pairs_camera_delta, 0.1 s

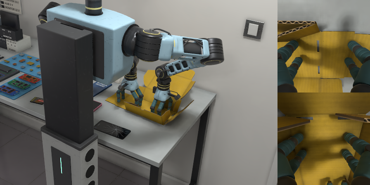R 109 94 1797, -5 87 50, -56 39 -73, 73, tips 19 -44 131, 19 45 131, -19 45 131, -19 -44 131. L -46 46 1845, -5 87 50, -83 -31 46, 89, tips 19 51 131, 19 -54 131, -19 -52 131, -19 51 131. Base. Camera 986, 5 -87 -50

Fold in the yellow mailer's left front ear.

R: position x=+0 y=+10 z=+5 rotation rx=-0.1 ry=+0.1 rz=+0.0 grip=-1 thumb thumb_x=+0 thumb_y=+1 thumb_z=+0 index index_x=+0 index_y=+0 index_z=+1 middle middle_x=+0 middle_y=-1 middle_z=+1 ring ring_x=+0 ring_y=-1 ring_z=+1 | L: position x=-16 y=-20 z=+26 grip=-1 thumb thumb_x=+0 thumb_y=+0 thumb_z=+0 index index_x=+0 index_y=+1 index_z=-1 middle middle_x=+0 middle_y=-1 middle_z=+0 ring ring_x=+0 ring_y=-1 ring_z=+0 | base forward=+0 left=+0 turn_left=+0.0
